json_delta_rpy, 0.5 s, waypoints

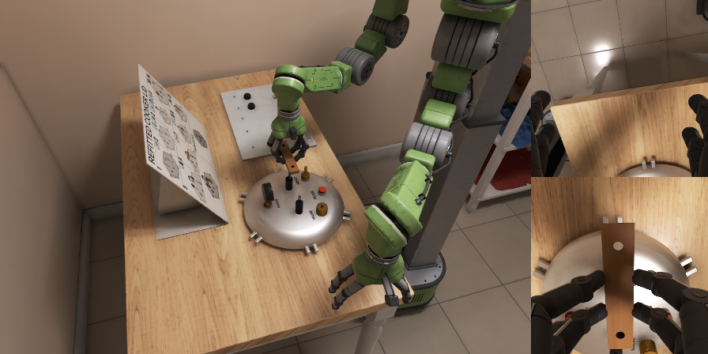R 436 69 911, 0 -1 -100, -99 -11 0, 22, tips 18 -19 146, 18 19 146, -18 19 146, -18 -19 146. L 356 552 938, 0 0 -100, 100 -8 0, 126, tips 18 74 147, 18 -74 147, -18 -74 147, -18 74 147. Base. Camera 613 937 1730, -8 -69 -72, -99 15 -3

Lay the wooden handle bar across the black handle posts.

{"right": {"position": {"x": -1.5, "y": 92.9, "z": -8.4}, "rotation": {"roll": 0.6, "pitch": -0.1, "yaw": 0.0}, "grip": 0.06, "thumb": {"thumb_x": 0.0, "thumb_y": 15.8, "thumb_z": -6.4}, "index": {"index_x": 0.0, "index_y": -22.7, "index_z": -9.0}, "middle": {"middle_x": 0.0, "middle_y": -22.3, "middle_z": -9.5}, "ring": {"ring_x": 0.0, "ring_y": 22.6, "ring_z": -9.5}}, "left": {"position": {"x": 0.0, "y": 0.2, "z": -0.3}, "rotation": {"roll": -0.1, "pitch": 0.0, "yaw": 0.0}}, "base": {"forward": 0.0, "left": -0.1, "turn_left": 0.0}}
